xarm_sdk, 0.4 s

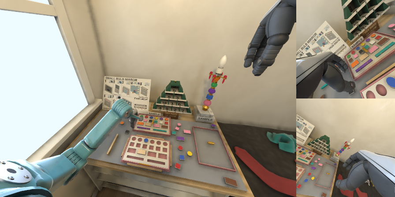R 470 -46 1298, 0 0 -100, 100 0 0, 44, tips 15 17 124, 21 76 125, 4 77 125. L 519 350 875, 0 0 -100, -92 -39 0, 45, tips 15 -17 124, 21 -77 126, 4 -77 125. Base. Head 29 33. Camera 154 43 1360, 73 41 -54, 49 -87 0
right.set_servo_cartesian([470.3, -46.5, 1298.5, -179.8, 0.1, 90.0])
right.set_gripper_position(394)
right.move_thumb(15.1, 17.0, 124.1)
right.move_index(21.1, 76.5, 125.3)
right.move_middle(4.2, 76.5, 124.9)
left.set_servo_cartesian([518.8, 350.3, 875.3, -179.9, -0.1, -67.0])
left.set_gripper_position(401)
left.move_thumb(14.8, -16.6, 124.4)
left.move_index(20.8, -77.0, 125.8)
left.move_middle(4.4, -76.9, 125.5)
base.move(0.0, 0.0, 0.0)
head.move(29.4, 32.9)

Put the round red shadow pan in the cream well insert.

right.set_servo_cartesian([470.3, -46.2, 1298.4, -179.8, 0.1, 90.0])
right.set_gripper_position(396)
right.move_thumb(15.3, 16.9, 123.9)
right.move_index(21.0, 77.3, 125.0)
right.move_middle(4.2, 76.6, 124.9)
left.set_servo_cartesian([518.9, 350.5, 875.1, -179.9, 0.0, -67.0])
left.set_gripper_position(403)
left.move_thumb(14.8, -16.7, 124.4)
left.move_index(20.7, -77.0, 125.8)
left.move_middle(4.4, -76.9, 125.4)
base.move(44.9, 3.7, 12.8)
